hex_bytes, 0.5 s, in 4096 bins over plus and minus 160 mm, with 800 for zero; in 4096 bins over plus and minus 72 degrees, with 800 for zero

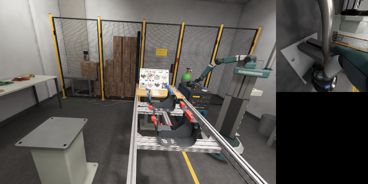R 1014 541 2041, 24 58 78, -96 24 11, 35, tips 15 22 125, 21 68 126, 4 75 126. Base. Camera 517, 2 34 94, 100 -5 0

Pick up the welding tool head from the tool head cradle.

800800800800800800FFF8379AB7427F56EA7828007207D6800800800
